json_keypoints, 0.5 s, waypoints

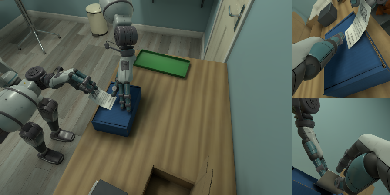R 572 -24 939, 86 -8 -50, 50 -5 86, 13, tips 22 42 153, 30 75 155, 5 75 154. L 712 72 866, 17 3 -99, -17 99 0, 33, tips 74 -127 92, 37 -172 126, 6 -189 126. Base. Camera 915 -472 1529, -14 61 -78, 97 22 0
{"right": {"points": [468.6, -14.7, 999.1, 563.8, -23.5, 924.7, 580.1, -25.2, 953.0], "thumb": [21.9, 41.5, 153.1], "index": [30.3, 74.6, 154.9], "middle": [5.4, 74.8, 154.0]}, "left": {"points": [691.5, 68.5, 984.6, 707.2, 97.6, 866.3, 716.0, 45.7, 866.4], "thumb": [74.2, -127.4, 91.7], "index": [36.9, -171.9, 126.2], "middle": [6.3, -189.1, 125.7]}, "base": [0.0, 0.0, 0.000]}

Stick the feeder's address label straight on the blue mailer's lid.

{"right": {"points": [467.8, -14.4, 999.3, 562.8, -23.2, 924.6, 579.6, -24.9, 953.6], "thumb": [20.9, 40.3, 153.1], "index": [30.3, 74.9, 154.9], "middle": [5.4, 74.2, 153.9]}, "left": {"points": [693.8, 82.5, 991.2, 710.1, 112.3, 873.0, 719.2, 59.3, 873.1], "thumb": [72.6, -127.7, 91.7], "index": [37.8, -178.0, 117.6], "middle": [6.0, -189.0, 125.7]}, "base": [0.1, 0.1, 0.000]}
